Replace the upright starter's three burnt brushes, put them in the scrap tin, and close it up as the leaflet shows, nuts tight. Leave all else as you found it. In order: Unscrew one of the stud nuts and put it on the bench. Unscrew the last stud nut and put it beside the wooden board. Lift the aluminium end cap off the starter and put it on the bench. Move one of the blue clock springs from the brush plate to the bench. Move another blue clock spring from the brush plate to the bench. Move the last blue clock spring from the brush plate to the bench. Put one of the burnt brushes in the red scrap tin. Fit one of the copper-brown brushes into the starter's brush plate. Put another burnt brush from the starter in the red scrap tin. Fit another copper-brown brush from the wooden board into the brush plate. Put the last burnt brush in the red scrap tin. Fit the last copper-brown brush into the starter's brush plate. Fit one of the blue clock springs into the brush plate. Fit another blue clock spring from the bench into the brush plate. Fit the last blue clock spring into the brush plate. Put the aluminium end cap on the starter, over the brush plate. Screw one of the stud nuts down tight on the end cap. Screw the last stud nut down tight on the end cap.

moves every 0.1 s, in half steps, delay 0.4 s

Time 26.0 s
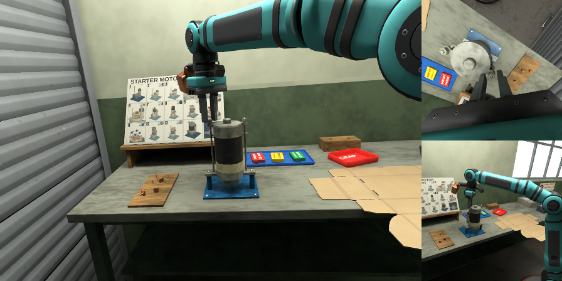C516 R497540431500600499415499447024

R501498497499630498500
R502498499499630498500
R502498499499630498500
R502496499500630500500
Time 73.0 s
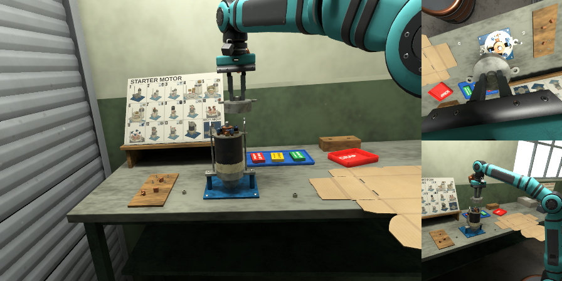C516 R523531443500600499401500513023

R568642487
R561640482
R549630482500500500500
R540614485
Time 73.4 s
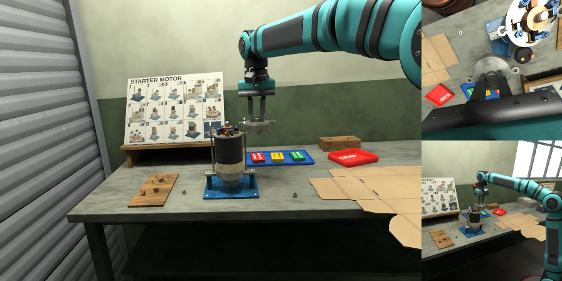C516 R539553447500600500401500516023

R524586489
R510560492
R503536496
R499522498
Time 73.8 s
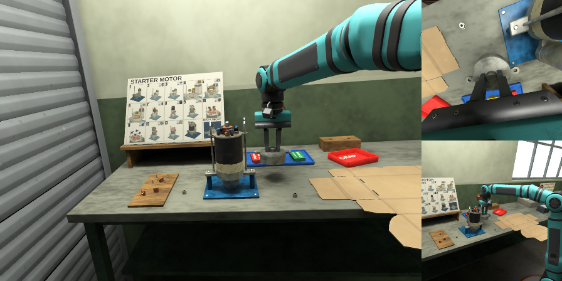C516 R548575445500600500401500516023

hold
hold
hold
R499500498500500500510
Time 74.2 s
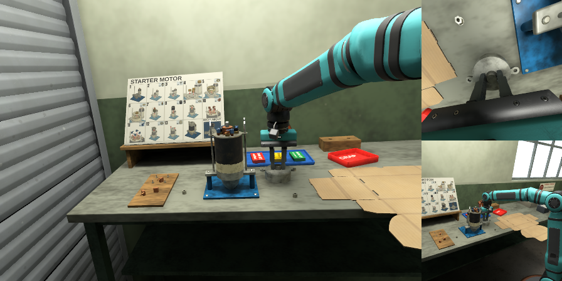C516 R552588444500600500401500516023

hold
hold
hold
hold
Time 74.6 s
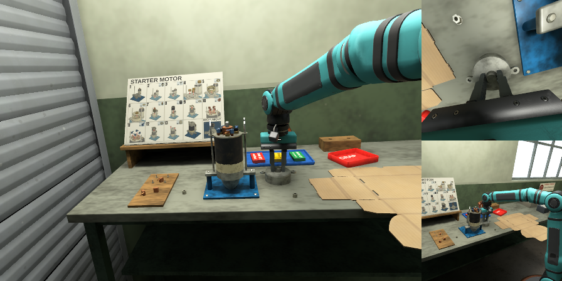C516 R551590444500600500401500517032

R501498497
R501496497
R501490497
R499482498
R499468498
R497454499
R489430497500496500500
R477410497500490500483
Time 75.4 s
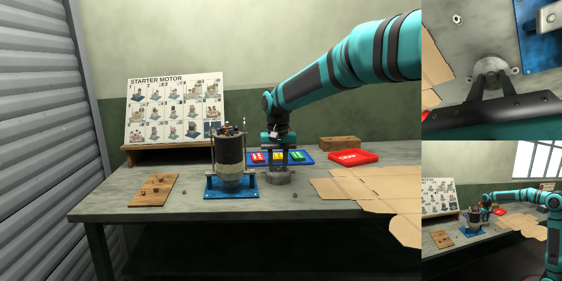C516 R552589444500600500401500516033

R460388495500482500500
R446374493500476500500
R431366491500472500500
R422366488500470500500
